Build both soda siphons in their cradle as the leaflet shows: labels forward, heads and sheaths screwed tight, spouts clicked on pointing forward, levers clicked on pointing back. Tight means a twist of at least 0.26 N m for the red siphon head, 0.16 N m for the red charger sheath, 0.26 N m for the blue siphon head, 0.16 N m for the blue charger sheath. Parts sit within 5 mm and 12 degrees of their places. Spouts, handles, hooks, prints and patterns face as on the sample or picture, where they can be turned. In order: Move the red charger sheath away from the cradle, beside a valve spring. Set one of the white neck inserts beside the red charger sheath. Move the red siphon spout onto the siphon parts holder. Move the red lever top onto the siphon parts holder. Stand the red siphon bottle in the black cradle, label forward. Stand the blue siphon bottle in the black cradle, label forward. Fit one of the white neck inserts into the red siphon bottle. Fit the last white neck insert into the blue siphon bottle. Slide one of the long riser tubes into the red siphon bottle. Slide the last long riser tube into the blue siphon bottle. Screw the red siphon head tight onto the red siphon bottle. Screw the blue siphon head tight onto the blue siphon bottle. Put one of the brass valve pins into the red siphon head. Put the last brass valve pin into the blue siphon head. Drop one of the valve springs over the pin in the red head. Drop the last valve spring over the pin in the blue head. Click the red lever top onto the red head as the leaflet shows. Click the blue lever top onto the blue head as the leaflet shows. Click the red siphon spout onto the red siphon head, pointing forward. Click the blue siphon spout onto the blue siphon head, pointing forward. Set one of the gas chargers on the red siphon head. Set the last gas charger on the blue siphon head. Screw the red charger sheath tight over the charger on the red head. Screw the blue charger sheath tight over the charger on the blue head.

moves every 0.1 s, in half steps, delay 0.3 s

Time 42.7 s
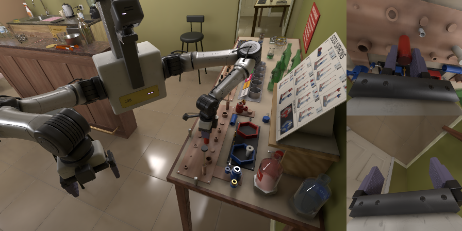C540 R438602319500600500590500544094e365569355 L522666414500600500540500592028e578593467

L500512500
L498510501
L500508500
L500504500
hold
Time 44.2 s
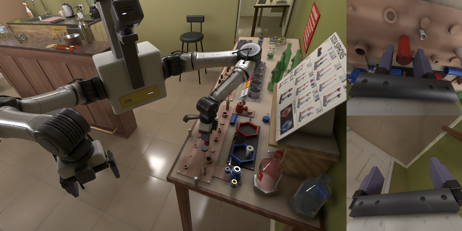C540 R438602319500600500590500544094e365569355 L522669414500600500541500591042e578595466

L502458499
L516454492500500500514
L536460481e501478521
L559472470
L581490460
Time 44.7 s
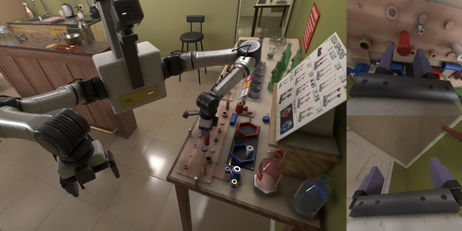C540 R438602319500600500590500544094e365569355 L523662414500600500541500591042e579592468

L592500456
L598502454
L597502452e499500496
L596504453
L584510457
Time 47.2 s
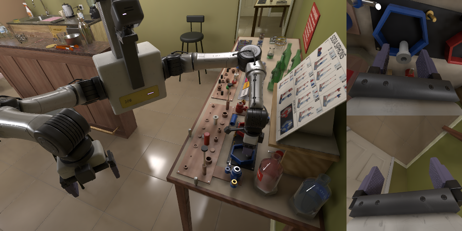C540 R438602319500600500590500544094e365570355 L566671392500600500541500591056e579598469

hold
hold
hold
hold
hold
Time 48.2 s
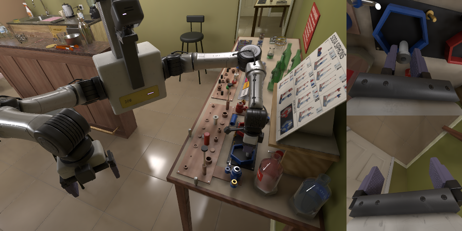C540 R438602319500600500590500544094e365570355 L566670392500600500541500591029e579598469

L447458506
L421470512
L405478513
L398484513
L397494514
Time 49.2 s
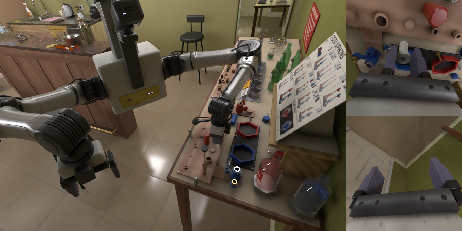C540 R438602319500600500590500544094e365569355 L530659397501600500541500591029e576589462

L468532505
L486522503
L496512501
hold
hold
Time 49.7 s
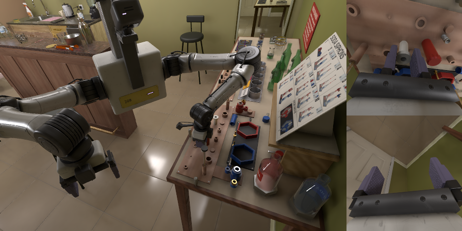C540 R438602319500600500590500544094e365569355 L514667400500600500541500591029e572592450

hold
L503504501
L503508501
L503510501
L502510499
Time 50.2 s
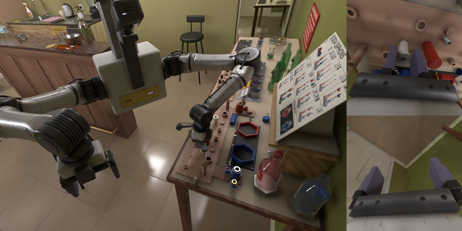C540 R438602319500600500590500544094e365569355 L514668400500600500541500591029e572593450

L500508500
L500506500
L500504500
hold
hold
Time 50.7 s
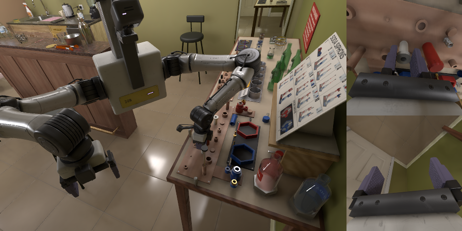C540 R438602319500600500590500544094e365569355 L515670400500600500541500591029e572594450

L499500498499500498513
hold
L500500500
hold
hold
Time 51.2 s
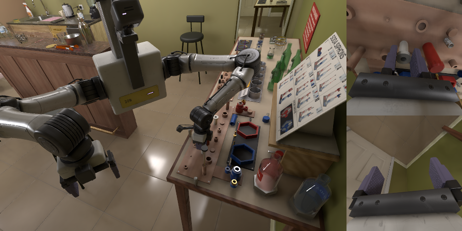C540 R438602319500600500590500544094e365569355 L515671400501600500541500591029e572594450

hold
hold
hold
hold
R500496500 L500498500e500492500
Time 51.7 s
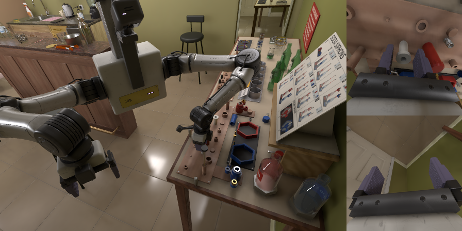C540 R438602319500600500590500544094e365569355 L515671400501600500541500591042e572594449

R500488500e500486500 L500488500e500482500
R500476500e500474500 L500474500e500472500
R500464500e500464500 L500464500e501464502
R500452500e502458499 L500454500e501458502
R500446500e503454501 L500448500e501452504
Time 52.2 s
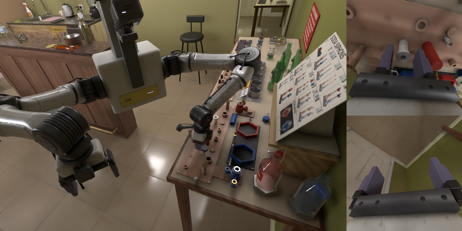C540 R438599319500600500590500544094e365566355 L515668400501600500541500591042e572591449

R500456500e500458500 L500456500e501456502
R500460500e500460500 L500460500e500458500
R500462500e500460500 L500462500e500460500
R500462500e500460500 L499460498e500462500
R500462500e500462500 L500460500e501462502
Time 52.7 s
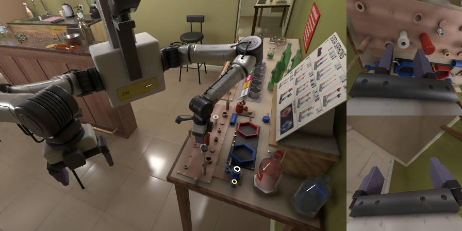C540 R438588319500600500590500544094e366557355 L515656400501600500541500591042e572581450

R500462500e500464500 L500464500e501462502
R500466500e500466500 L500468500e500464500
R500466500e500466500 L500466500e500464500
R500466500e500466500 L500464500e501466502
R500468500e499466498 L500466500e501468502
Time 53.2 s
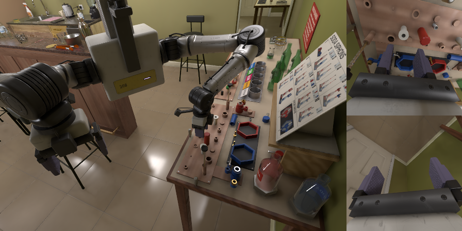C540 R438577319500600500590500544094e366546355 L515646400501600500541500591042e572571450

R500466500e499462498 L500466500e500464500
R500464500e499460498 L500466500e500460500
R500472500e497464499 L500472500e499464498
R500484500e497478499 L498484501e499480498
Le499494498
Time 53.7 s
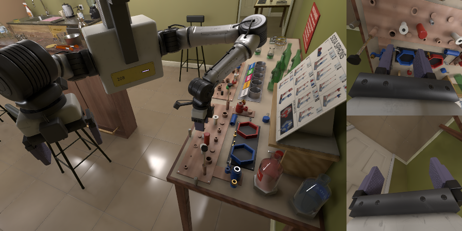C540 R438567319500600500590500544094e366535355 L515635400501600500541500591042e572559450

L500500500
hold
hold
hold
R500500500 L503500497497504503493
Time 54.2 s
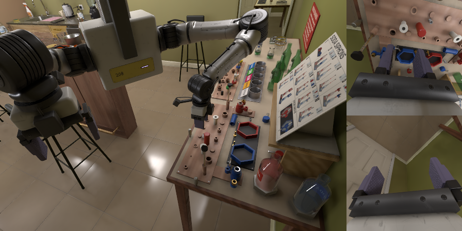C540 R438565319500600500590500544094e365532355 L515634400501600500541500591042e572556449

L506502494496508506500
L516506490495514508500
L522508484490522512500
L527512475485532518500
L532516471480538522500
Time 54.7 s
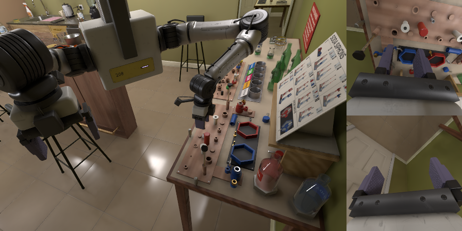C540 R438565319500600500590500544094e365532355 L516634399497600497546504589035e573558452

L541518466474544522500
L545518465470548522500
L545516465464548517500
L545516467458548513500e512530540
L544516474455546506500
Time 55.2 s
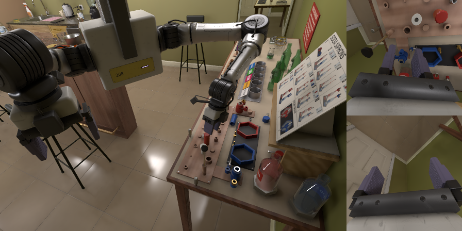C540 R438565319500600500590500544094e365532355 L525638391477596484569528567035e577564461

L542514476451544499500
L541514479449544493500
L542514481447542489500
L543512484447538483500
L544512493447534477500
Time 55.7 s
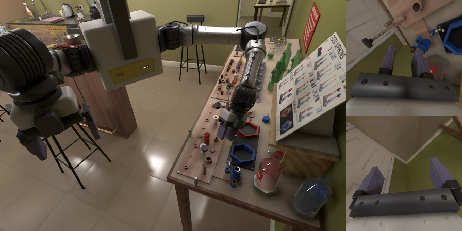C540 R438565319500600500590500544094e365532355 L538643383458581459586550510035e581576474

L546514509452530462500e502516546
L547516525458524449500e504494545
L543514531464518447500e504486547
L538514535471512449500e502494546
L534510535476510451500e499506549
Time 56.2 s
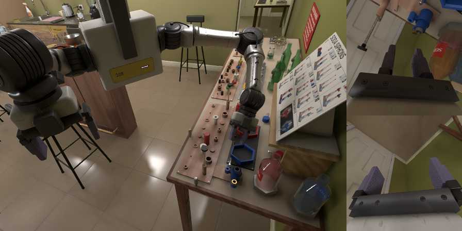C540 R438565319500600500590500544094e365532355 L549646382461570440592523467035e581583483

L533510533480510450500
L535510532482508449500
L536510534482508449500
L538512535482508445500
L541510536481508441500
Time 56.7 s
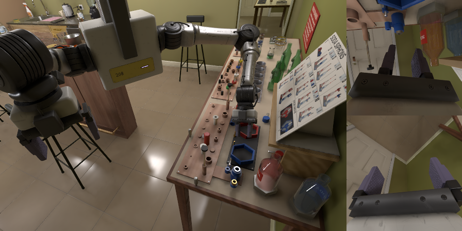C540 R438565319500600500590500544094e365532355 L560649393489565425583465457035e581584499

L542510540482508438500
L545510541484508438500
L549514542484508444500
L553518540486508454500
L552520538488508468500
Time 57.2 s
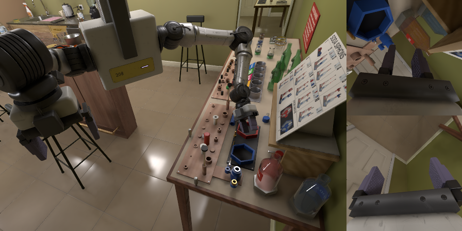C540 R438565319500600500590500544094e365532355 L570652402512553416553425461035e578589510

L550522533490508478500
L550522531490508484500
L550522531491508486500
L550522531491508486500
L547522530490508484500
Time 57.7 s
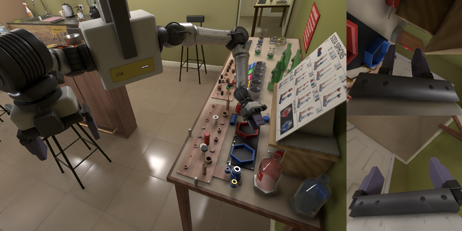C540 R438565319500600500590500544094e365532355 L585658413521535409521407469035e575592520

L545522524491510482500e501508491
L545524518496510476500
L539524503502514463500
L530526489508516452500
L524524478513518448500
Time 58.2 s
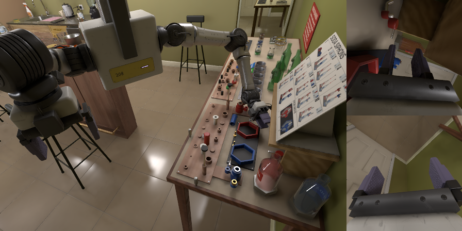C540 R438565319500600500590500544094e365532355 L598664420518525405503403475035e575594519

L520522474514518446500
L518522472514520446500
L518522472514520446500
L518520472513520448500
L516520473512518451500
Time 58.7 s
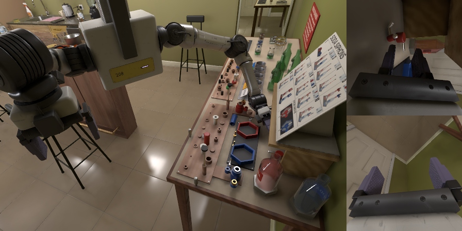C540 R438565319500600500590500544094e365532355 L604670416514527405458415469035e574600514

L511516479511516460500
L509514484508512469500
L507508491505508479500
L504506494502506489500
L504502499501502496500
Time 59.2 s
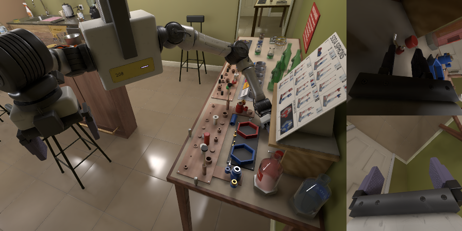C540 R438565319500600500590500544094e365532355 L609676409511533406419448472035e574606505

hold
L498500501500500500500
hold
L499498498
L502498493499500498500
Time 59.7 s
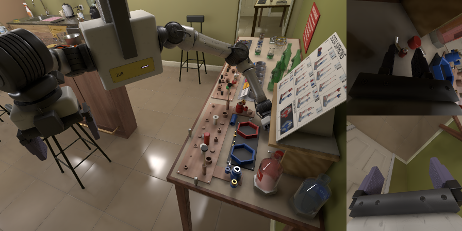C540 R438565319500600500590500544094e365532355 L609676408511533406416452474035e574606504

L504496488
L505496479501500497500
L505498473
L504500475
L502500482
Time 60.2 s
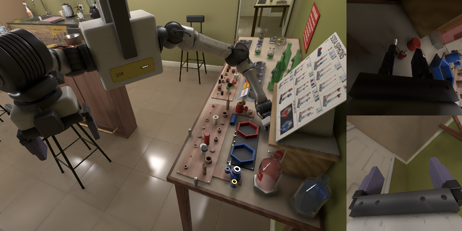C540 R438565319500600500590500544094e365532355 L610676405511533406415454474035e574607502

hold
hold
L500500500500500500472
L500500500
hold
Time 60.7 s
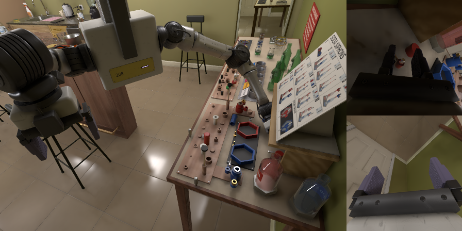C540 R438565319500600500590500544094e365532355 L610676401511533406415454474035e574608499

hold
hold
hold
hold
hold
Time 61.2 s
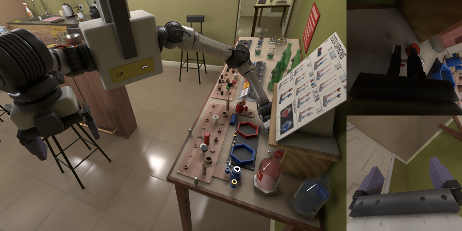C540 R438565319500600500590500544094e365532355 L610676401511533406415454474011e574608499

hold
hold
L498500501498498505500
L498496501493496509500
L497488499487494517500
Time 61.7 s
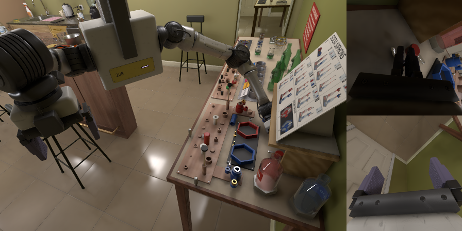C540 R438565319500600500590500544094e365532355 L611675401511533406415454474008e574608499

L499478498482490528500
L497470499476488539500
L488468502473488544500
L472470506480490539500
L462474512490494531500
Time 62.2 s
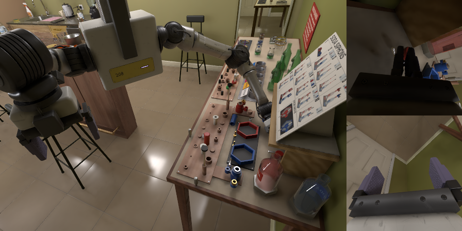C540 R438565319500600500590500544094e365532355 L610672401512524404426437475008e574608500

L461480514497496522500
L464488513501498515500
L461488514504498516500
L456486518504496522500
L451478522504494535500
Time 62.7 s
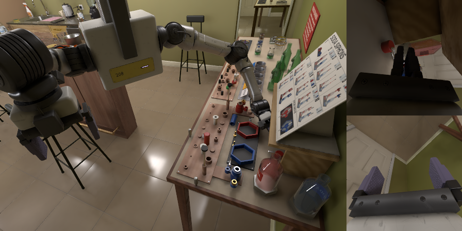C540 R438565319500600500590500544094e365532355 L601665404513517402451415479008e574605508

L447472524504492545500
L448466521503490550500
L450462520501488549500
L452464515500490536500
L457470509501492521500
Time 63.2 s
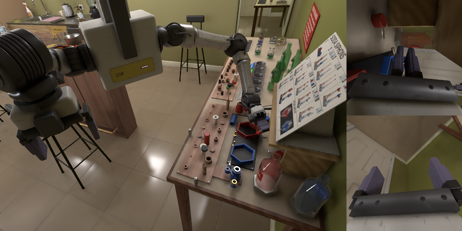C540 R438565319500600500590500544094e365532355 L589659409513524404480406474008e574599516

L462476505502494512500
L463478505504496505500
L453482504504498494500
L441486507509500484500
L432498507513506465500
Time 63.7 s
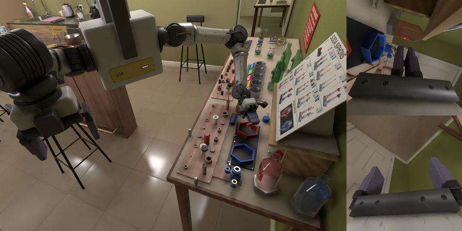C540 R438565319500600500590500544094e365532355 L577651412514529405506404471008e575590522

L431514508517510447500
L425524510518514438500
L418528515519516434500
L415532522517514434500
L415534529514512438500
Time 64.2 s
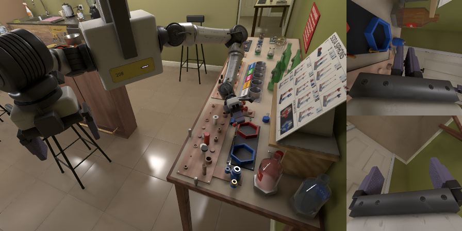C540 R438565319500600500590500544094e365532355 L560651415520534408476411461008e575590522

L417532530513512442500
L425528527513510447500
L441524526511508454500
L458520524509508461500
L476516522508508469500
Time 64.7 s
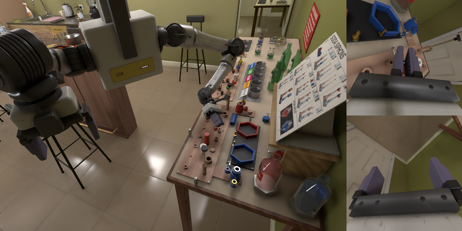C540 R438565319500600500590500544094e365532355 L535660422530533410425450456008e570607517

L487514517508506476500
L493522515507506478500
L495530515506506481500
L497528510504504488500
L499522504
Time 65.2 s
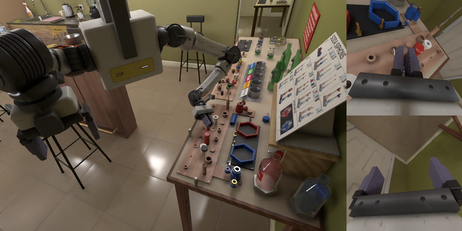C540 R438565319500600500590500544094e365532355 L528665428534530411412477459008e567614518

L500512500
L500504500
hold
hold
L500500500503500501500
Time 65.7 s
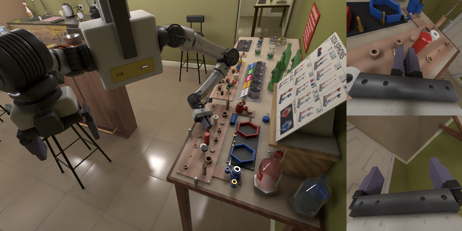C540 R438565319500600500590500544094e365532355 L528670429534530411410483460008e566616518

L500502500505500502500
L502502499511500507500e508490493
L502504499514498510500
L504504499517498513500
L502504499517500513500
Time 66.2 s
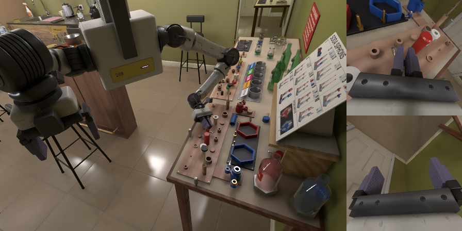C540 R438565319500600500590500544094e365532355 L528670429533535412410482459008e567615517

L502502499514500510500
L502504499511498507500
L502508499506500504500
L500510500
L500510500
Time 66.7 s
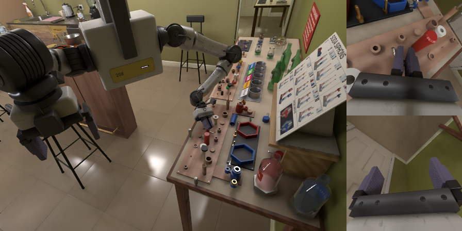C540 R438565319500600500590500544094e365532355 L529671429530549418413480456008e568612516

L500508500
L500504500
hold
hold
L500500500500500500513
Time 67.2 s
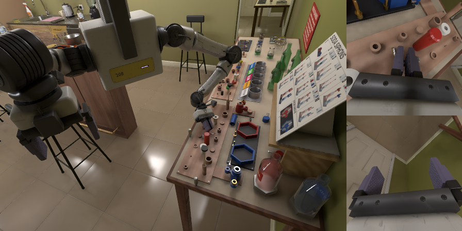C540 R438565319500600500590500544094e365532355 L529674429529551419413480456008e568612516

hold
hold
hold
hold
hold
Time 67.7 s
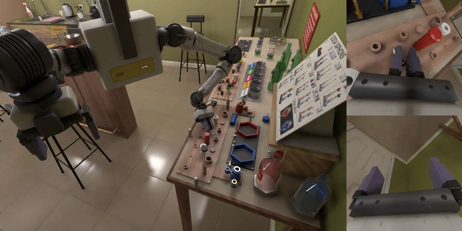C540 R438565319500600500590500544094e365532355 L529674429529551419413480456017e568612516

L499494503
L496486508
L497474514
L494462519
L503456520505498507485
